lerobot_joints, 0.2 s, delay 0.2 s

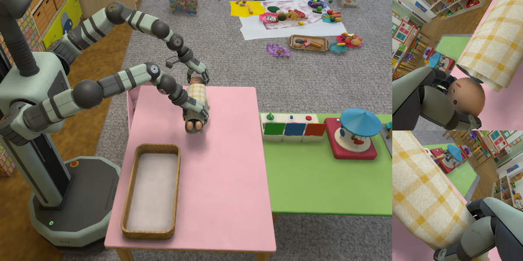R joints 119 -1 56 60 56 -10 -25, 638 -30 130, 1 0 -100, 100 2 1, 59, tips 12 1 104, 17 73 105, 3 70 105, -11 73 102. L joints 122 26 57 72 49 -12 -51, 635 175 141, 1 1 -100, -97 24 0, 52, tips 12 -3 105, 18 -69 105, 4 -67 105, -11 -63 102. Torso joints 544. Base. Camera 709 -958 1057, -5 68 -73, 100 6 -1
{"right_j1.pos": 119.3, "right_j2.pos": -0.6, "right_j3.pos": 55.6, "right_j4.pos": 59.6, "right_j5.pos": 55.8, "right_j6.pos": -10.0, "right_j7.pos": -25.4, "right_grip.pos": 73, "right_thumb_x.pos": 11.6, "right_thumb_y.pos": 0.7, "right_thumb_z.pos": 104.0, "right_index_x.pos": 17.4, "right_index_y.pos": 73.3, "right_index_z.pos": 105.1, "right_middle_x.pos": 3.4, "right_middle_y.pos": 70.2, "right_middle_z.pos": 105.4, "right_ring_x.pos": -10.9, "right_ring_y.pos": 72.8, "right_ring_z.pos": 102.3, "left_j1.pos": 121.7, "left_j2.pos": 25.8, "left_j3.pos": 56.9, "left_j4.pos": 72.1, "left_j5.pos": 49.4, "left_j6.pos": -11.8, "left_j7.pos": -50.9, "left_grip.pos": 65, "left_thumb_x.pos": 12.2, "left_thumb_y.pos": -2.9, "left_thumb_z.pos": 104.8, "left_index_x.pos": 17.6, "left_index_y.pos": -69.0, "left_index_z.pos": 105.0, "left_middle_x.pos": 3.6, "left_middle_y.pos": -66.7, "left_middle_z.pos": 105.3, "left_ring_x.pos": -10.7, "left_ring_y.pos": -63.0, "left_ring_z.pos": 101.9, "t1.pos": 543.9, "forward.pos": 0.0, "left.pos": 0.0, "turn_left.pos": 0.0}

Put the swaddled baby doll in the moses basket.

{"right_j1.pos": 120.2, "right_j2.pos": 1.9, "right_j3.pos": 55.9, "right_j4.pos": 63.3, "right_j5.pos": 55.7, "right_j6.pos": -8.7, "right_j7.pos": -24.8, "right_grip.pos": 54, "right_thumb_x.pos": 12.8, "right_thumb_y.pos": 19.0, "right_thumb_z.pos": 104.1, "right_index_x.pos": 17.4, "right_index_y.pos": 62.9, "right_index_z.pos": 104.7, "right_middle_x.pos": 3.5, "right_middle_y.pos": 65.4, "right_middle_z.pos": 104.6, "right_ring_x.pos": -10.8, "right_ring_y.pos": 69.8, "right_ring_z.pos": 102.3, "left_j1.pos": 122.0, "left_j2.pos": 25.2, "left_j3.pos": 57.4, "left_j4.pos": 73.4, "left_j5.pos": 49.9, "left_j6.pos": -11.0, "left_j7.pos": -49.4, "left_grip.pos": 47, "left_thumb_x.pos": 12.3, "left_thumb_y.pos": -15.9, "left_thumb_z.pos": 104.8, "left_index_x.pos": 17.5, "left_index_y.pos": -60.8, "left_index_z.pos": 104.2, "left_middle_x.pos": 3.4, "left_middle_y.pos": -61.5, "left_middle_z.pos": 104.4, "left_ring_x.pos": -10.7, "left_ring_y.pos": -63.0, "left_ring_z.pos": 101.9, "t1.pos": 544.0, "forward.pos": 0.1, "left.pos": 0.0, "turn_left.pos": 0.0}
